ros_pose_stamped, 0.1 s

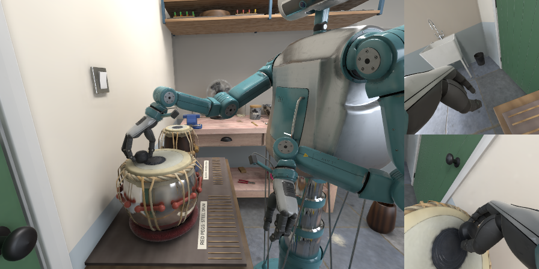R 627 -6 279, 1 1 -100, 92 38 1, 41, tips 11 17 124, 21 73 125, 3 73 125. L 269 238 140, 34 0 -94, 0 -100 0, 11, tips 15 -29 125, 15 -65 126, 6 -44 74. Base. Camera 482 638 526, -10 -96 -27, -99 11 -3
right_pose: {position: {x: 0.6269, y: -0.0062, z: 0.2793}, orientation: {x: 0.557, y: 0.831, z: 0.004, w: 0.000}}
right_gripper: {position: 0.0413}
right_thumb: {thumb_x: 0.0108, thumb_y: 0.0170, thumb_z: 0.1236}
right_index: {index_x: 0.0207, index_y: 0.0732, index_z: 0.1249}
right_middle: {middle_x: 0.0030, middle_y: 0.0733, middle_z: 0.1246}
left_pose: {position: {x: 0.2692, y: 0.2381, z: 0.1399}, orientation: {x: -0.985, y: 0.000, z: -0.175, w: 0.000}}
left_gripper: {position: 0.0107}
left_thumb: {thumb_x: 0.0147, thumb_y: -0.0286, thumb_z: 0.1248}
left_index: {index_x: 0.0154, index_y: -0.0649, index_z: 0.1256}
left_middle: {middle_x: 0.0064, middle_y: -0.0437, middle_z: 0.0744}
base: {forward: 0.0000, left: 0.0000, turn_left: 0.000}

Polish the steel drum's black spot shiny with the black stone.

right_pose: {position: {x: 0.6174, y: 0.0021, z: 0.2693}, orientation: {x: 0.558, y: 0.830, z: 0.000, w: -0.002}}
right_gripper: {position: 0.0265}
right_thumb: {thumb_x: 0.0179, thumb_y: 0.0582, thumb_z: 0.1098}
right_index: {index_x: 0.0199, index_y: 0.0478, index_z: 0.1174}
right_middle: {middle_x: 0.0047, middle_y: 0.0597, middle_z: 0.1200}
left_pose: {position: {x: 0.2708, y: 0.2382, z: 0.1395}, orientation: {x: -0.985, y: 0.000, z: -0.174, w: 0.000}}
left_gripper: {position: 0.0103}
left_thumb: {thumb_x: 0.0149, thumb_y: -0.0286, thumb_z: 0.1249}
left_index: {index_x: 0.0153, index_y: -0.0647, index_z: 0.1256}
left_middle: {middle_x: 0.0064, middle_y: -0.0438, middle_z: 0.0745}
base: {forward: 0.0002, left: 0.0001, turn_left: 0.000}
